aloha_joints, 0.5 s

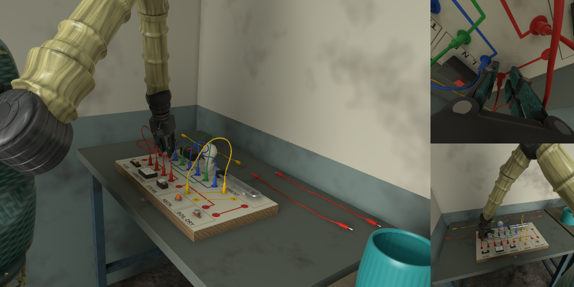R joints 136 -2 15 109 -47 -12 45, 766 -57 66, 32 6 -95, -19 98 0, 24. Torso joints 575. Base. Camera -362 -818 566, 85 42 -33, 46 -89 5
[2.367, -0.042, 0.266, 1.898, -0.820, -0.215, 0.790, 0.21, 0.575, 0.000, 0.000, 0.000]

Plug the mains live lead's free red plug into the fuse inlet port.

[2.425, 0.142, 0.433, 1.868, -0.708, -0.612, 0.617, 0.21, 0.575, 0.000, 0.000, 0.000]
